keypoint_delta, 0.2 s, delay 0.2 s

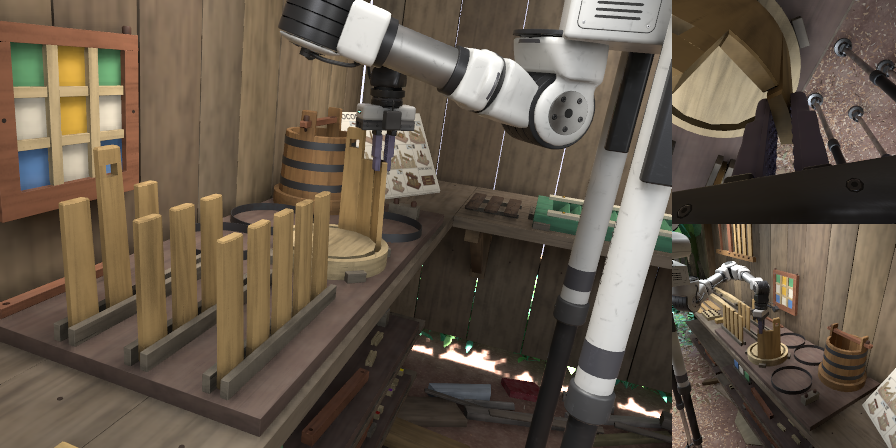R 114 200 1120, 4 100 1, 96 -4 29, 12. Base. Camera 430, 3 29 96, 100 -10 0

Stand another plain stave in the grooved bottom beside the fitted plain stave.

R500506500479501494520499506 B500500500
